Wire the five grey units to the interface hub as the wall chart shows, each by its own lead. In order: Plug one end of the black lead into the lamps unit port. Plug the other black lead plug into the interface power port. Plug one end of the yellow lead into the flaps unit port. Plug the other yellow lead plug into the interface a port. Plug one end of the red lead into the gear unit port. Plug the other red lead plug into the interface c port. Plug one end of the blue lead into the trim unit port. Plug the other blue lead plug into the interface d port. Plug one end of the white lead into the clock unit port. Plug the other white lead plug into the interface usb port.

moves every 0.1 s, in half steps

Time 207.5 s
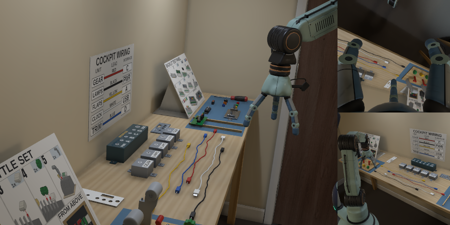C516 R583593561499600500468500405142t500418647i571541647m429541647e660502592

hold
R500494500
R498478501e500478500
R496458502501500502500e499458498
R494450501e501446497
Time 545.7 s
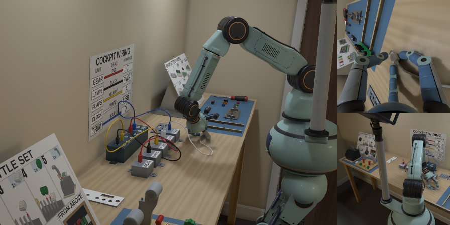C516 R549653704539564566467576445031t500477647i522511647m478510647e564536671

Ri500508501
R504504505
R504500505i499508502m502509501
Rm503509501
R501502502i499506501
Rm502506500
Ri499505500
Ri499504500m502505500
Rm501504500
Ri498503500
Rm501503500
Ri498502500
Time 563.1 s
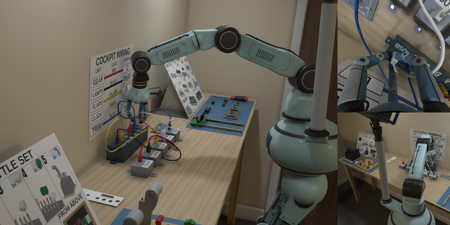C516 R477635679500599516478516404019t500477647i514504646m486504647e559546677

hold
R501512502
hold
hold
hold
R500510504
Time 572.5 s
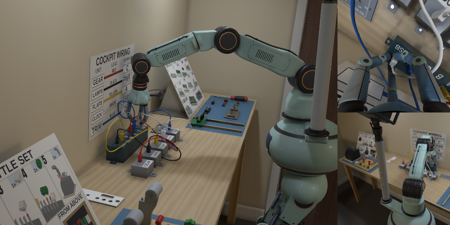C516 R477637680500599516478516404014t500483647i514502646m486501646e559547677

hold
Ri482496490
hold
hold
hold
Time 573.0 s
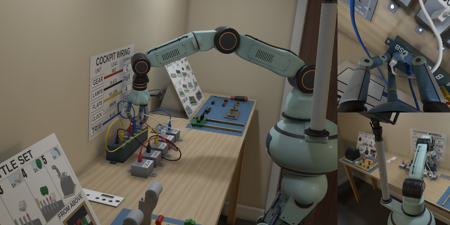C516 R477637680500599516478516404014t500484647i514501645m486500646e559547677

hold
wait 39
Rt500510498
hold
hold
Rt500509498
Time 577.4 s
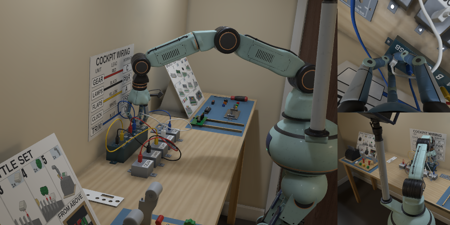C516 R477637680500599516478516404010t500489647i514502645m486501646e559547677

Rt500513496
Rt500517494
hold
hold
Rt500501496
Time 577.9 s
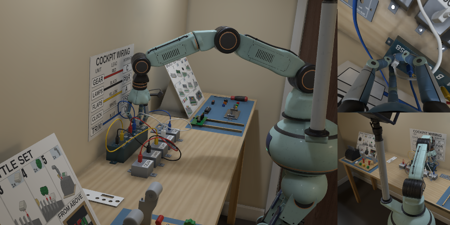C516 R477637680500599516478516404008t500494648i514505646m486504646e559546678

Rt500499495
Rt500497496
Rt500503494
Rt500507495
R501506502t500509497m518497492
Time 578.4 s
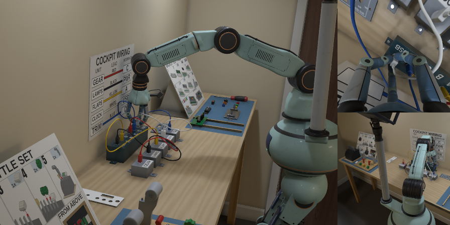C516 R477637680500599516478516404010t500490643i514503645m486502646e559547677

R501508502
R501512502
R501516502
R501518502
R501520502
hold
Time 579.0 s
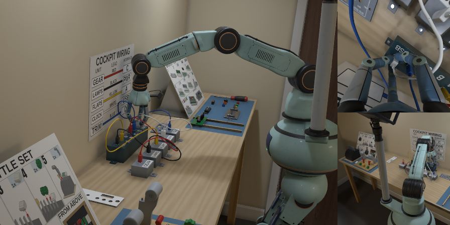C516 R477638680500599516478516404009t500491644i514503645m486502646e558547678

hold
hold
Rt500505500
Rt500507500
hold
Rt500508498
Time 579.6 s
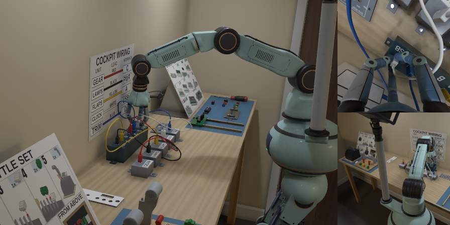C516 R477639680500599516478516404009t500491647i514503645m486502646e558547678

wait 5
R499514503
R499516503
R497518503
R497520503
hold
hold
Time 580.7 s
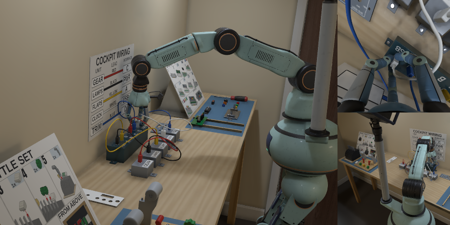C516 R477639680500599516478516404008t500492648i514503644m486502646e558548678

hold
R499518503
R499520503
R499520503
R499522503
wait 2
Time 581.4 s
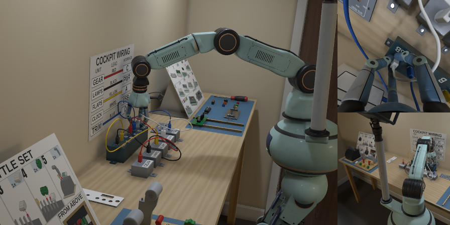C516 R477640680500599516478516404008t500493647i514502644m486502645e558548678

R498518501
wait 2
R498512501
R498508501
R498504501
R498502501
R498500501
R498498501
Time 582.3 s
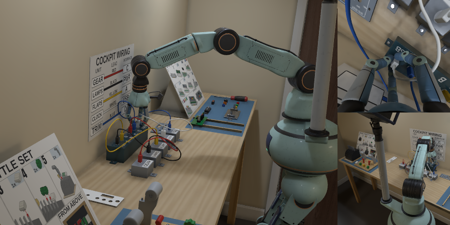C516 R477639680500599516478516404008t500493647i514502644m486502646e558548678

hold
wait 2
Rt500484499i506508502m493508501
Rt500475498i515514502m485514500
Rt500474497i517516502m482516500
R500502500t500486500i514514501m488511500
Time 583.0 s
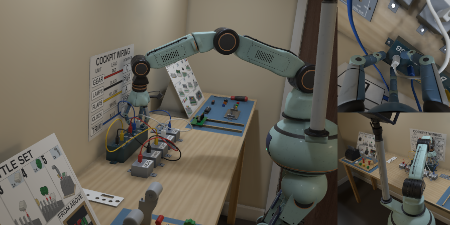C516 R477639681500599516478516404044t500469645i525514646m473515646e558548678

Rt500497500i509510500m497503500
Rt500502501m502499500
hold
Ri503503501m502498500
Rt500501501i502502502
Ri501501502
Ri501500502
Ri500499502
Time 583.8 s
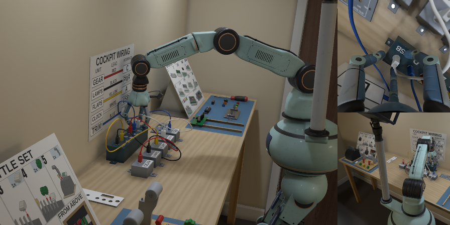C516 R477639681500599516478515404047t500470647i529518647m474515646e558548678

Ri500499502
Ri499499502
Ri499498501
hold
Ri499497500
Ri498497500
R501504502
R501502502i498497500
hold
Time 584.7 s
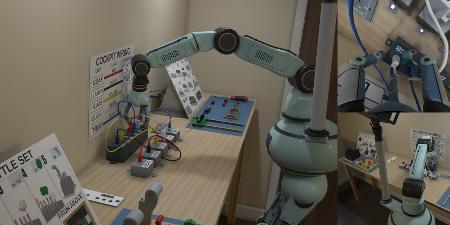C516 R477639681500599516478515404044t500470647i526515647m474515646e558547678

R500500500
hold
Ri500500499
Ri500501499
R500492500496500500500t500505500i496498500m504498501
R498476501487500501500i496498500
R498466501483500500500m504498500
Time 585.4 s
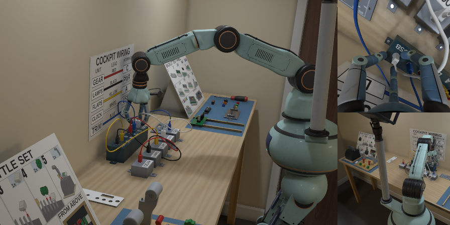C516 R477635680500599510478510403036t500474647i523512647m477513647e559546679

R501466502483500500500t500503499i496498499m504498499
R500472500485500500500t500501500i499500500m502499500
R500480500489500500500
R500490500493500499500
R500496500
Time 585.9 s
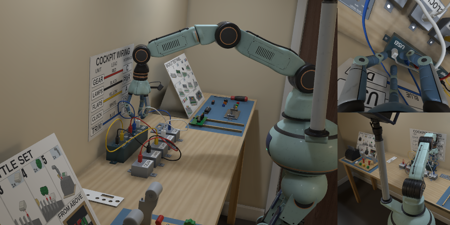C516 R477630680500600500478500402032t500476647i521512647m479512647e560542683

Ri500501500
hold
hold
Ri501501500
hold
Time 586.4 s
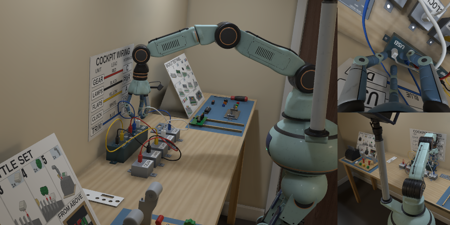C516 R477630680500600500478500402033t500476647i521512647m479512647e560542683

hold
hold
R512458508t500489500i511506500m490506500
R522418517t500479500i522513499m482510500
R531402518i520511499
R537412515i511506499
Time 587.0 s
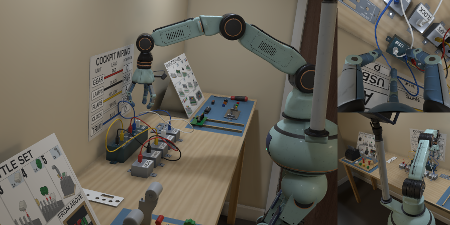C516 R481616683500600500478500402067t500459647i537522646m466520647e565532684

R549426519i502501500
R563442526
R575458536
R583472544
R589480548
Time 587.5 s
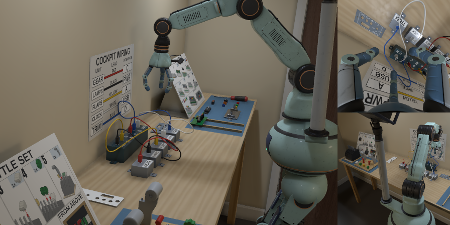C516 R496602690500600500478500402074t500455647i540523646m461522647e581512688

R589482548
R589480548
R589480548
R591480547
R589482548
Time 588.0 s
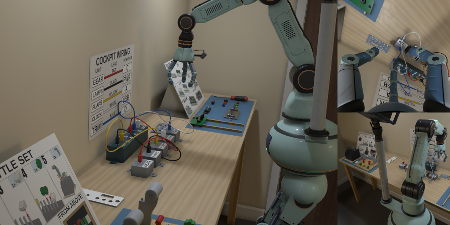C516 R523596704499600500478500402074t500455647i540523646m461522647e601497692

R589482548
R589480548
R591480547
R588480546
R578482542500500500500
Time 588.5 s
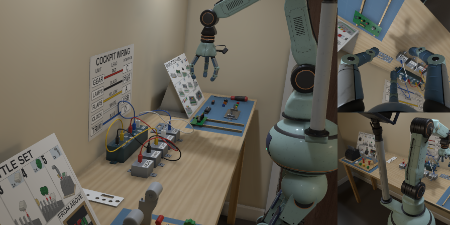C516 R547591717500600500478500402074t500455647i540523646m461522647e621489693

R565486536
R545490527
R526494515
R514496507
R506498504
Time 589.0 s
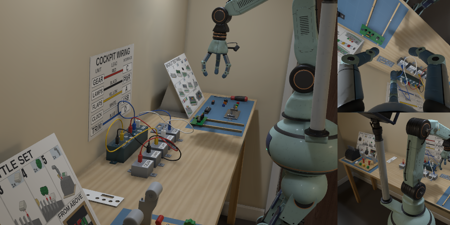C516 R558589723499600500478499402074t500455647i540523646m461522647e630487691

hold
hold
R500500500
hold
hold
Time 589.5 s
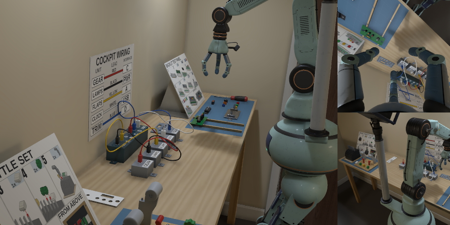C516 R559589723500600500478500402074t500455647i540523646m461522647e630487691

hold
hold
hold
